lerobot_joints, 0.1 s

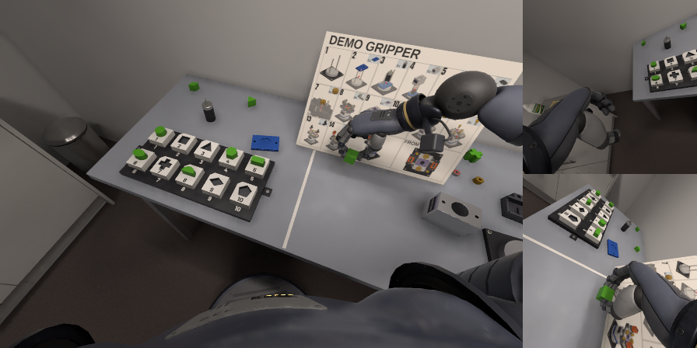R joints 84 88 -87 127 97 -52 -16, 409 -288 95, 0 -1 -100, 62 78 -1, 21, tips 15 30 124, 24 65 125, 7 65 125, -10 42 56, -22 41 51. L joints 76 110 -40 119 104 -83 15, 340 459 307, 0 0 -100, -100 0 0, 37, tips 15 -21 124, 24 -73 126, 6 -73 126, -10 -41 66, -21 -39 60. Torso joints 626. Base. Camera 120 -11 504, 54 -8 -84, -15 -99 0
{"right_j1.pos": 84.4, "right_j2.pos": 88.1, "right_j3.pos": -87.4, "right_j4.pos": 126.6, "right_j5.pos": 97.3, "right_j6.pos": -52.2, "right_j7.pos": -16.3, "right_grip.pos": 22, "right_thumb_x.pos": 15.4, "right_thumb_y.pos": 29.8, "right_thumb_z.pos": 123.9, "right_index_x.pos": 24.0, "right_index_y.pos": 65.5, "right_index_z.pos": 124.9, "right_middle_x.pos": 6.8, "right_middle_y.pos": 65.3, "right_middle_z.pos": 124.8, "right_ring_x.pos": -10.4, "right_ring_y.pos": 42.2, "right_ring_z.pos": 56.0, "right_little_x.pos": -21.9, "right_little_y.pos": 41.4, "right_little_z.pos": 50.7, "left_j1.pos": 76.2, "left_j2.pos": 110.4, "left_j3.pos": -40.0, "left_j4.pos": 119.4, "left_j5.pos": 104.2, "left_j6.pos": -83.0, "left_j7.pos": 15.5, "left_grip.pos": 39, "left_thumb_x.pos": 14.5, "left_thumb_y.pos": -20.9, "left_thumb_z.pos": 124.1, "left_index_x.pos": 23.8, "left_index_y.pos": -73.2, "left_index_z.pos": 125.9, "left_middle_x.pos": 5.6, "left_middle_y.pos": -72.9, "left_middle_z.pos": 125.6, "left_ring_x.pos": -10.0, "left_ring_y.pos": -40.6, "left_ring_z.pos": 66.2, "left_little_x.pos": -21.2, "left_little_y.pos": -39.0, "left_little_z.pos": 59.6, "t1.pos": 625.8, "forward.pos": 0.0, "left.pos": 0.0, "turn_left.pos": 0.0}

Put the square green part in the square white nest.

{"right_j1.pos": 87.8, "right_j2.pos": 75.3, "right_j3.pos": -90.7, "right_j4.pos": 123.5, "right_j5.pos": 96.8, "right_j6.pos": -51.9, "right_j7.pos": -14.9, "right_grip.pos": 6, "right_thumb_x.pos": 17.1, "right_thumb_y.pos": 48.2, "right_thumb_z.pos": 117.5, "right_index_x.pos": 22.5, "right_index_y.pos": 55.3, "right_index_z.pos": 122.0, "right_middle_x.pos": 6.1, "right_middle_y.pos": 54.9, "right_middle_z.pos": 120.9, "right_ring_x.pos": -10.6, "right_ring_y.pos": 42.4, "right_ring_z.pos": 55.9, "right_little_x.pos": -21.1, "right_little_y.pos": 40.5, "right_little_z.pos": 51.3, "left_j1.pos": 76.3, "left_j2.pos": 110.5, "left_j3.pos": -40.3, "left_j4.pos": 119.5, "left_j5.pos": 104.3, "left_j6.pos": -82.9, "left_j7.pos": 15.4, "left_grip.pos": 39, "left_thumb_x.pos": 14.7, "left_thumb_y.pos": -20.1, "left_thumb_z.pos": 124.1, "left_index_x.pos": 23.8, "left_index_y.pos": -73.2, "left_index_z.pos": 125.9, "left_middle_x.pos": 5.6, "left_middle_y.pos": -73.0, "left_middle_z.pos": 125.6, "left_ring_x.pos": -10.0, "left_ring_y.pos": -40.7, "left_ring_z.pos": 66.2, "left_little_x.pos": -21.0, "left_little_y.pos": -38.9, "left_little_z.pos": 59.7, "t1.pos": 626.5, "forward.pos": 0.3, "left.pos": 0.0, "turn_left.pos": 0.0}
